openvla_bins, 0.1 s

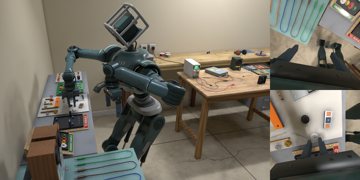R -429 105 1463, -1 91 41, 97 -9 22, 23. L -107 94 1057, 0 91 42, -49 -36 79, 110. Base. Camera 755, 0 -91 -41

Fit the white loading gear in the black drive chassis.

128 130 129 128 128 128 53 128 128 128 128 128 128 255 128 128 128
